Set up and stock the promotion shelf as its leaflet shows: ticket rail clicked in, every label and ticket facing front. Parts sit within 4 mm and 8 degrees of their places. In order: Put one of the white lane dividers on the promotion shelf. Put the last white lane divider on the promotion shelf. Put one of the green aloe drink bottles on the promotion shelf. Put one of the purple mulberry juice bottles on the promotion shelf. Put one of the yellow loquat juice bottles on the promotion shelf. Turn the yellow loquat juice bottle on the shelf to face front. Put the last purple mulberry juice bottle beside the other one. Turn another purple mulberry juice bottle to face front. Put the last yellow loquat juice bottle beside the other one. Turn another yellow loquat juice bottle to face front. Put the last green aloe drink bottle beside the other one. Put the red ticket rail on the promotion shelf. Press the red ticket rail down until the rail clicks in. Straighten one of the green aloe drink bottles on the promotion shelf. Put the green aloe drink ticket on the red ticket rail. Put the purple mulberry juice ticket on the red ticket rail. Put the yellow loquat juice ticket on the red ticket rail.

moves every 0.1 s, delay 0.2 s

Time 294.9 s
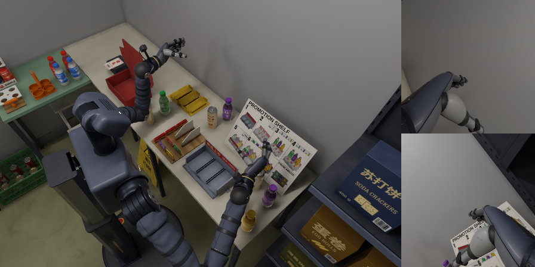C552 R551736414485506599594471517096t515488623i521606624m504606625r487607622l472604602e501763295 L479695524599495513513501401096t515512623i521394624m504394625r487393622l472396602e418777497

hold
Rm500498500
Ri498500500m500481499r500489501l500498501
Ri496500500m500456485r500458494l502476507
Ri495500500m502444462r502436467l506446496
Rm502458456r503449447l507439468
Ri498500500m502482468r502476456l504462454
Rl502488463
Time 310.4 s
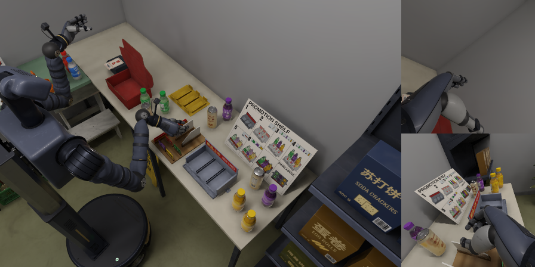C552 R478776475562558553565500424009t515529625i515564625m506544574r490540566l478539560e423787399 L361683559588495547547501412096t515512623i521394624m504394625r487393622l472396602e314765512

R502524500
R503528500
R503530500e497503491
R502527500e499502493
R500520500
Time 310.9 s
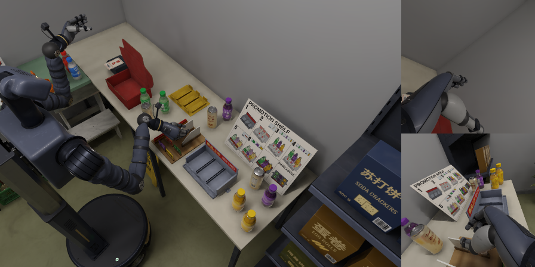C552 R479785476562558553565500424009t515529625i515564625m506544574r490540566l478539560e421788396 L361683559588495547547501412096t515512623i521394624m504394625r487393622l472396602e314765512

R499514500500500500500
R499507500
hold
hold
R505503503
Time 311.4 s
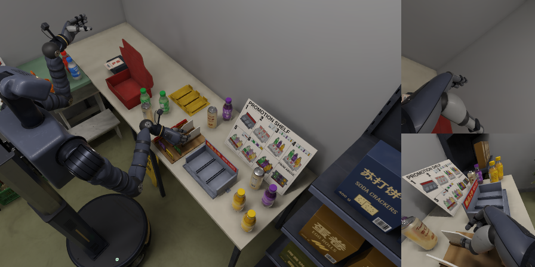C552 R479795476563557553564500424009t515529625i515564625m506544574r490540566l478539560e420789394 L361683559588495547547501412096t515512623i521394624m504394625r487393622l472396602e314765512

R509506507
R510507508
R510508508
R508507507
R506505505
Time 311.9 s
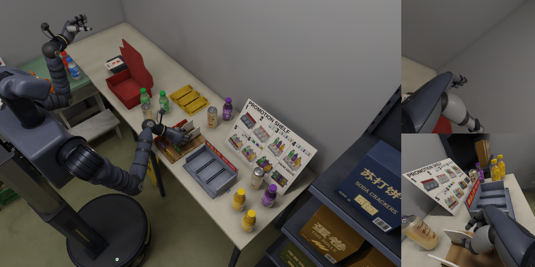C552 R482797478563557553564500424009t515529625i515564625m506544574r490540566l478539560e421788396 L361683559588495547547501412096t515512623i521394624m504394625r487393622l472396602e314765512

R503503502
hold
R500500500
Rt500506500i500495500
hold
Rt500506500i500495500
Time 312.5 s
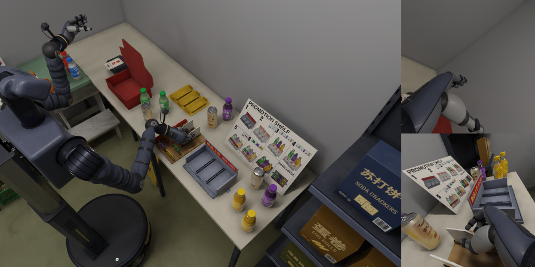C552 R485800480563557553565500424009t515529625i515564625m506544574r490540566l478539560e421788398 L361683559588495547547501412096t515512623i521394624m504394625r487393622l472396602e314765512

Rt500506500i501495500
Rt500505500i501495500
Rt500505500i501495500
Rt500505500i500495500
Rt500504499i500497499
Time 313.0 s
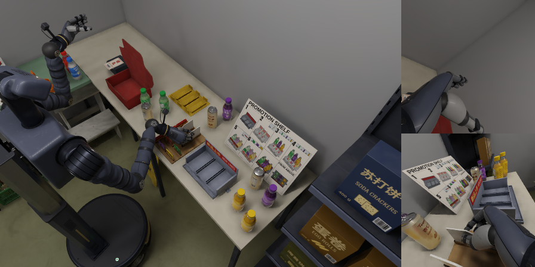C552 R485800480563558553565500424000t515538625i516556626m506544574r490540566l478539560e421788398 L361683559588495547547501412096t515512623i521394624m504394625r487393622l472396602e314765512

Rt501508497i501493497m500500498r500500498l501501498
Rt501512495i502488495m500500497r500500497
Rt502514495i502491496m500500497l501500497
Rt501514495i501493496m500500497r500500497l501500497
Rm500500497r500500497
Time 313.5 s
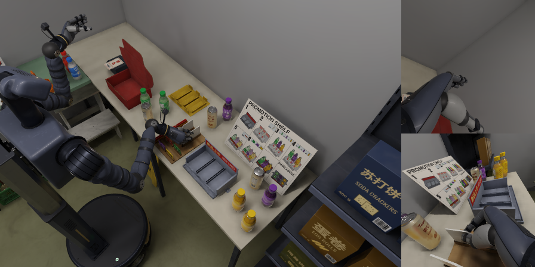C552 R485800480563557553565500424000t515538625i517551625m506544572r490540565l479540558e421788398 L361683559588495547547501412096t515512623i521394624m504394625r487393622l472396602e314765512

Rt501514495m500500497r500500497l500500498
Rt501512496i502490496m500500497r500500497l500500498
R500496500
R500488500t501510496i502489496m500500497r500501497l500501498
R500479499e506498503
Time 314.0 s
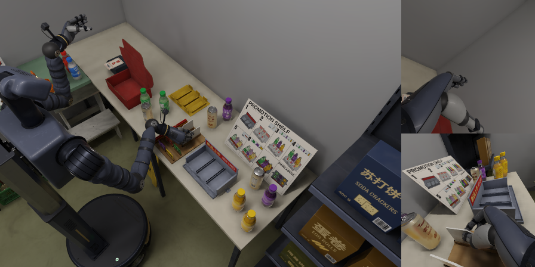C552 R485800480563558553565500424000t515541624i516554625m506544568r490540560l479540555e421788398 L361683559588495547547501412096t515512623i521394624m504394625r487393622l472396602e314765512

R500471499m500500497r500501498l500501498e508497504
R499465494e507497502
R497460486m500501498r500501499l500501499e506497498
R494463475e505500489
R492473463e503504476
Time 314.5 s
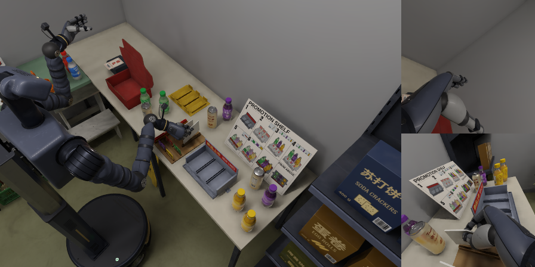C552 R485787479562558553565500424000t515541624i517554625m506544564r490541557l478541552e424787399 L361683559588495547547501412096t515512623i521394624m504394625r487393622l472396602e314765512

R495483454r499501499e499507466
R501488450e489508465
R509490450e490506464
R516490452e501500462
R522490454e507496462
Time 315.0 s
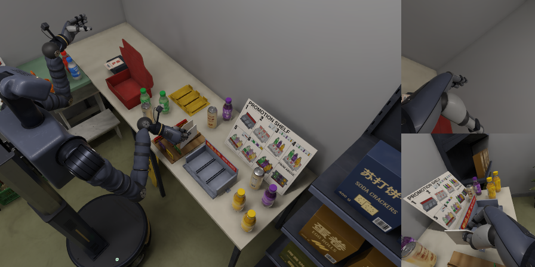C552 R483774459562558553565500424000t515541624i517554625m506545563r490542556l478542551e423789386 L361683559588495547547501412096t515512623i521394624m504394625r487393622l472396602e314765512

R526490456501501500500e509494465
R531490460e510492470
R536490464501502501500e512490475
R539495471e513490481
R542505478e511492485
